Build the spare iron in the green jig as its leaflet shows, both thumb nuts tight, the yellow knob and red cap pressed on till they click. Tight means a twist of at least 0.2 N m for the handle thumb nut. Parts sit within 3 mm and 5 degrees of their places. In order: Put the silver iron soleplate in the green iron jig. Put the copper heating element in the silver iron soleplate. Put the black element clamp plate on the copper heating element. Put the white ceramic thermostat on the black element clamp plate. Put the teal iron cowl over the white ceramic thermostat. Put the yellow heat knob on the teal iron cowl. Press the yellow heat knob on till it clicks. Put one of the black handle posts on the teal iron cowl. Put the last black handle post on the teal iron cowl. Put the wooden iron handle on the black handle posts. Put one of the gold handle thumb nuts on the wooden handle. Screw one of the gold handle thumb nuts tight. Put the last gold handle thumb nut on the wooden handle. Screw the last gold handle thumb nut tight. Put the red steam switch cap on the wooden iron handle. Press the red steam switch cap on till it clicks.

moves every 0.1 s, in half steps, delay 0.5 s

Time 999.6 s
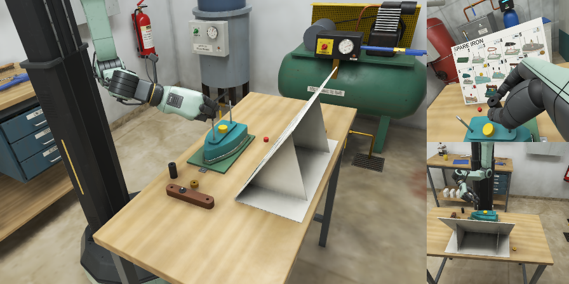C532 R490603466551558563577500437007t519538649i521574650m508553576r486551568e400590523

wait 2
R500528500
R500558500
R500574500
R500574500
R500558500
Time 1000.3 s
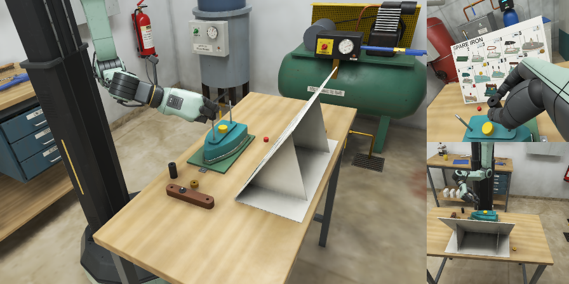C532 R490604466551558563577500437007t519538649i521574650m508553576r486551568e400590524

R498538499
R500520500
R500506500t502509498i502491497r500501500
Rt500503499i500497499
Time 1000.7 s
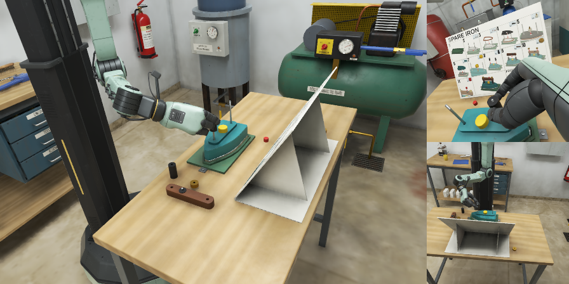C532 R490617466551558564578500437007t519538649i521574650m508553576r486551568e399590525

Rt499500500i500501500r500499500
Rt499499500r500499500
Ri500501500
Rt500499500i500501500
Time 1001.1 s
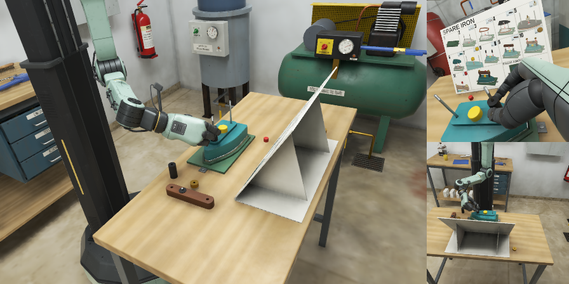C532 R490624466552558563577500437007t520538649i521574650m508553576r486551568e399590525

Rt500497500i499503500
Rt500493500i499508500m500500502r500499503
Rt500492500m500500505r500499506
Rt500495500m500497507r500498508
Rt500499500m500499508r500499507
Rm500500505r500500506
Rm500501505r500500504
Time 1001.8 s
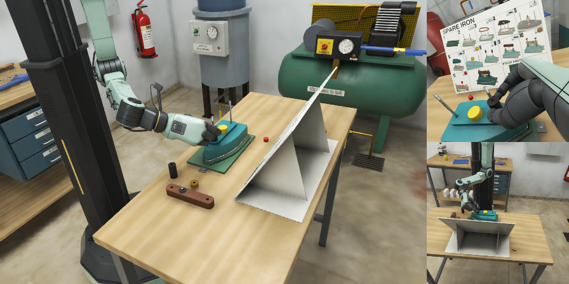C532 R490624466551558563577500437011t519535649i521576651m508553576r486550568e399590525

hold
hold
Rm500501502
hold
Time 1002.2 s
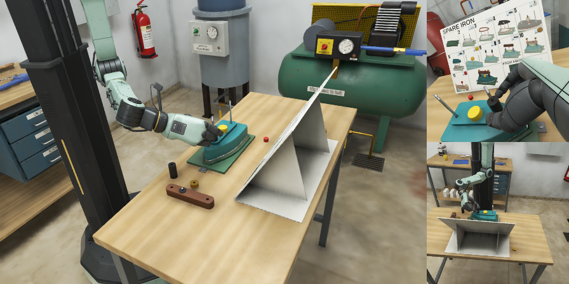C532 R490624466551558563577500437020t519528649i520584651m508551582r486548574e399590525

hold
R498468499t500499500
R492444494
R467460470502504501500
R438492446505508504500
R417516437505514504500
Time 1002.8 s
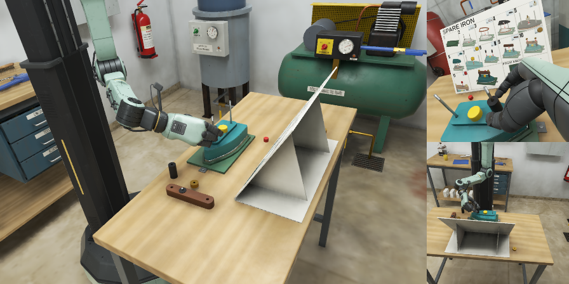C532 R490624466551558563577500437020t519529649i520584651m508553589r486548579e399590525

R402528443503522502500
R392530458500534500500
R387526470498544499500
R389530471498550499500
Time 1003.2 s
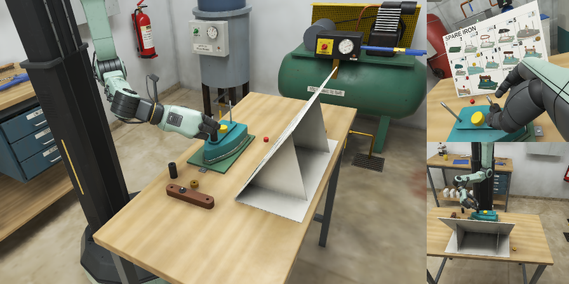C532 R487616463552558562576501436021t519528649i520584651m508553589r486548579e399590524

R398538465496550499500
R430552469497544500500
R465562476499536502500
R499556492499522502500
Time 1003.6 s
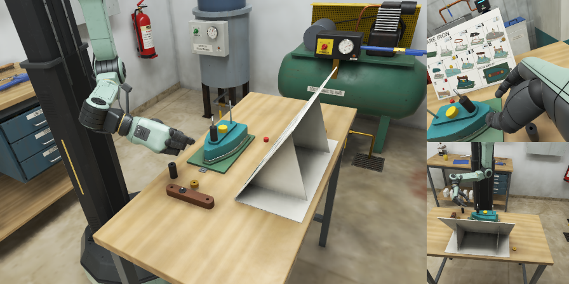C532 R467621451562557554564503423021t519528649i520584651m508553589r486548579e398590527

R520540503
R518520506
R506508502
hold
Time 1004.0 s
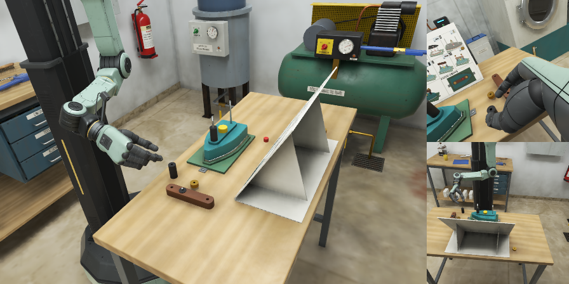C532 R447627444577557530536500407021t519528649i520584651m508553589r486548579e400589540

hold
R519508505
R540518507
R541520509
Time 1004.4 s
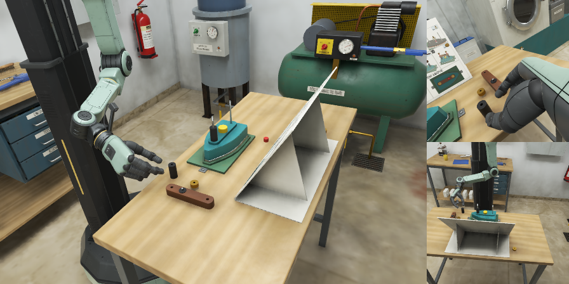C532 R448637442580557519523500403021t519528649i520584651m508553589r486548579e400589543

R532514507
R518508506
R506502502
hold
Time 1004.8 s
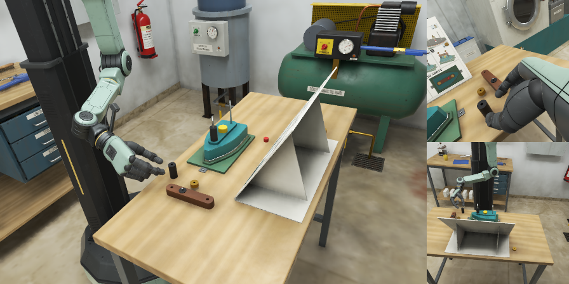C532 R450638442580557519523500403021t519528649i520584651m508553589r486548579e400588543

hold
Rt500503500i500496500
R499498502t500506500i500493500
Ri501493500
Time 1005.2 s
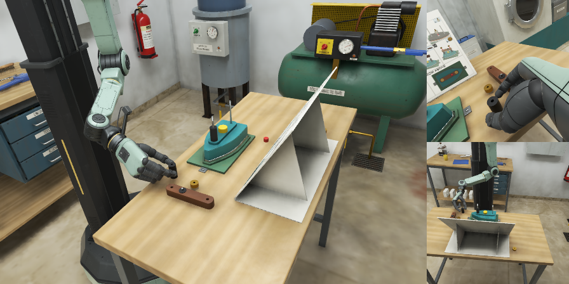C532 R457642444580558519523500403021t519528649i520584651m508553589r486548579e398588544

Rt500505500i501492500
Rt500505500i501493500
Ri501493500
Rt500501500i500497499
Rt500505499i501493498m500500499r500500499
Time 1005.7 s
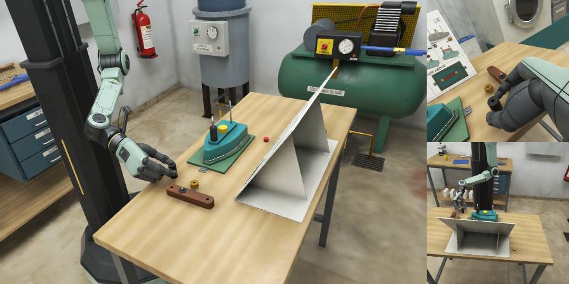C532 R457641444580557519523500403015t519532649i520579651m508553589r486548579e398588544

Rt501509497i502490496m500500496r500500497
Rt501513496i502488496r500500496
Rm500500496
R500494500t501513497i501488497m500500496r500500497
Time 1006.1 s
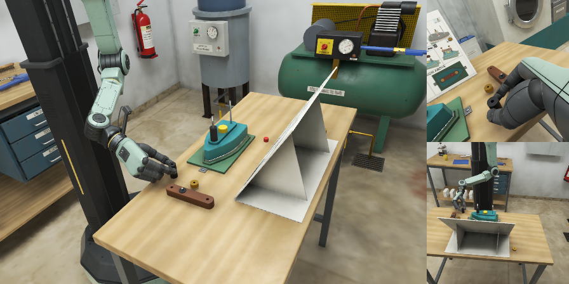C532 R457641444580557519523500403009t519535649i521574651m508553589r486548579e398588544

R500464500m500500496r500500497
R503430500m500500496r500500497
R509402502499500502500m500500496r500501497
R519386502499500504500r500501497
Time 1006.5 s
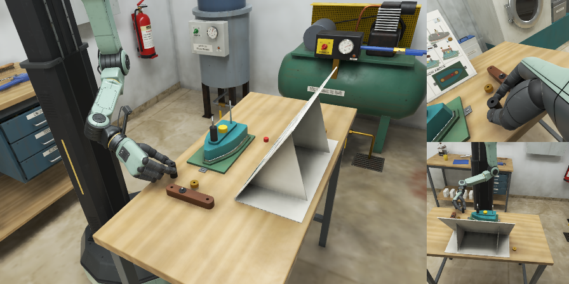C532 R457641444580557519523500403008t519535649i522571650m508553586r486548577e398588544

R542392502501500508500m500500497r500501497
R564410501502502514500m500501497r500501497
R573432503502502517500
R572450507502504517500
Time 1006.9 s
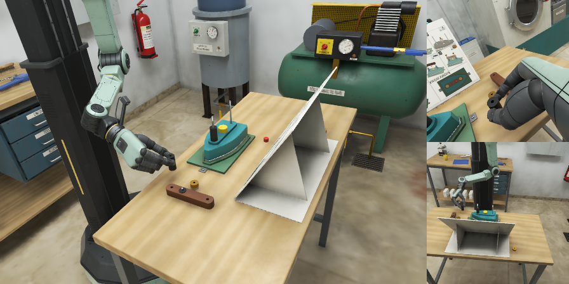C532 R457631444579558519523500403007t519536649i521572651m508553581r486548573e398588546

R573460510503506515500r500502499
R568466519506508515500
R560470530511512516500
R557472538515516517500
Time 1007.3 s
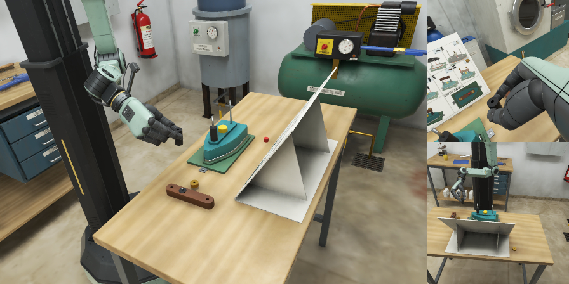C532 R467609444574565518521503402008t519536649i521572651m508554577r486550569e394588546

R550476543515520514500
R537484553511524506500
R526492562508526499500
R519494567507526498500
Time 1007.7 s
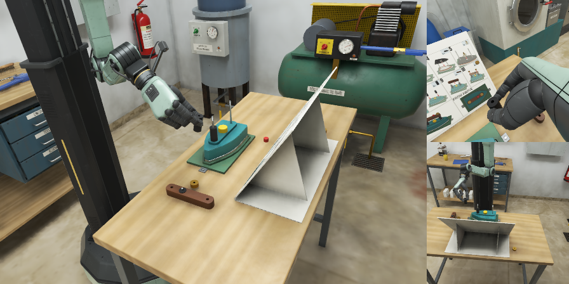C532 R482601447566573517515509402008t519536649i521572651m508554576r486552568e393589536

R519496565504524495500
R519498557496522492500
R517498553492520491500
R514498554492520491500
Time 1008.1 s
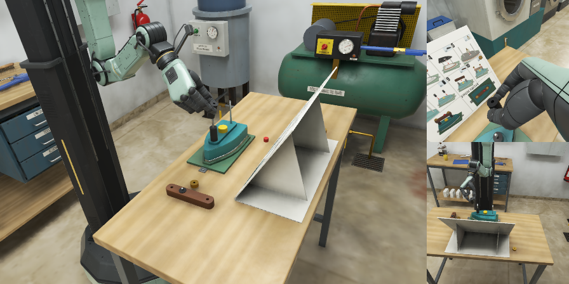C532 R492597458563577513497519402008t519536649i521572651m508554576r486552568e395590529

R514500554490520490500
R517500553488520489500
R518502552487518490500
R518502552484518491500
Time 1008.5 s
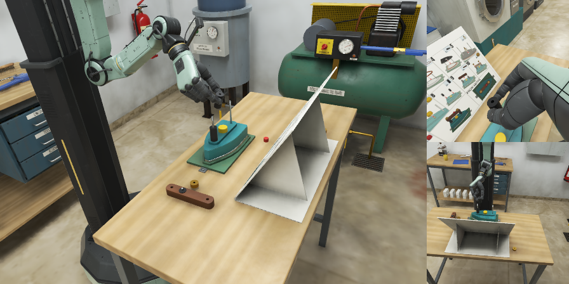C532 R496596471568574500479518404008t519536649i521572651m508554576r486552568e390589530

R517502551483518492500
R516508548483516492500
R514522541486512495500
R511532528491508496500
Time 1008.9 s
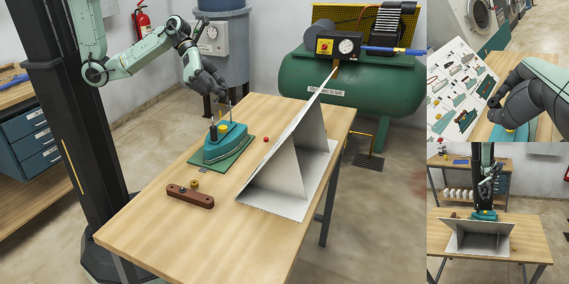C532 R500595482572567482465512407008t519536649i521572651m508554576r486552568e388589527

R506520512497504498500
hold
hold
Rt503512497
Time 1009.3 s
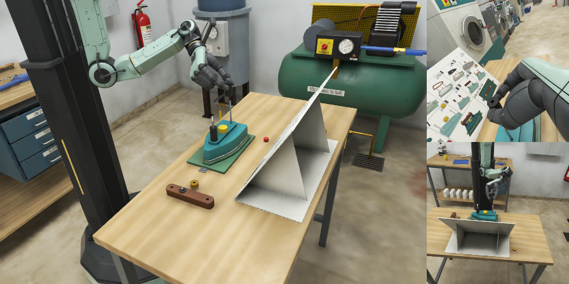C532 R504596492572559464453502411008t519536649i521572651m508554576r486552568e393590525

hold
R497506500
R496514499501500498500
R497520498
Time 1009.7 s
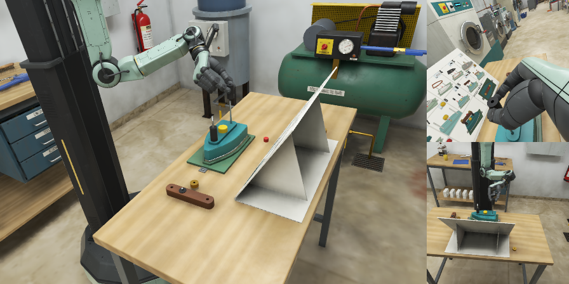C532 R505600494572557460451500413008t519536649i521572651m508554576r486552568e395590525

R498520499
R500514500
hold
R500500500502500501500
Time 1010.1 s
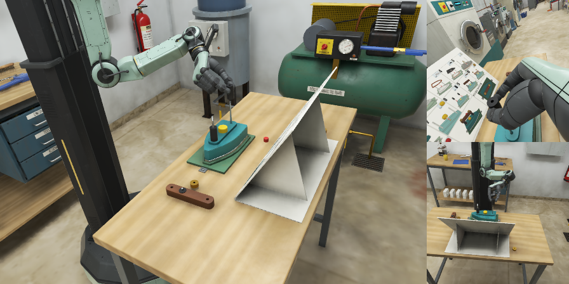C532 R504600494572557460451500413008t520536649i521572651m508554576r486552568e395590525

hold
R500500500
R502520501t501513497
R502550501499500502500
